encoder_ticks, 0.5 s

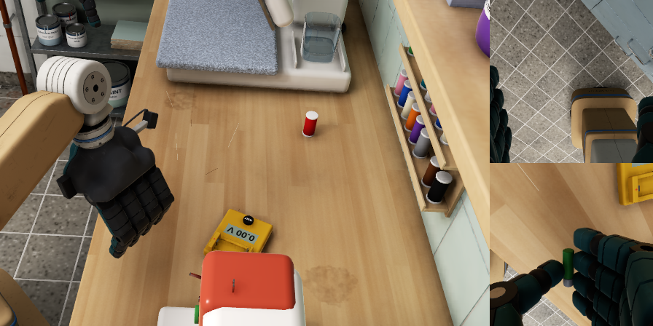R joints -12 47 124 -147 102 -80, 320 -467 77, 8 -23 -97, 14 -96 24, 9, tips 0 -22 180, 43 13 183, 14 13 183, -14 13 183, -43 13 183. L joints 49 12 49 13 -96 96, 654 241 60, 0 0 -100, 0 -100 0, 156, tips 0 97 180, 43 -93 183, 14 -93 183, -14 -93 183, -43 -93 183. Torso joints 685. Camera 26 -959 782, 54 47 -70, 71 -70 8
1915,2586,3462,379,3213,1136,9,0,-22,180,43,13,183,14,13,183,-14,13,183,-43,13,183,2603,2179,2600,2201,958,3138,156,0,97,180,43,-93,183,14,-93,183,-14,-93,183,-43,-93,183,685

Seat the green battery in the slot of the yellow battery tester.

1982,2625,3389,425,3246,1357,0,0,-18,178,43,11,183,14,12,183,-14,12,183,-43,11,183,2603,2180,2601,2201,958,3138,156,0,97,180,43,-93,183,14,-93,183,-14,-93,183,-43,-93,183,685
